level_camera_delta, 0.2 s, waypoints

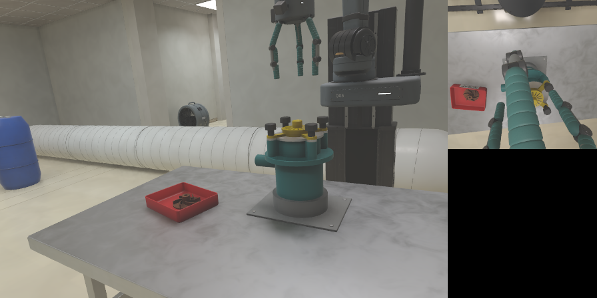R 201 8 833, 1 100 0, 99 -1 13, 100. Camera 1104, -2 23 97, 100 9 0

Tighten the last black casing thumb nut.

done
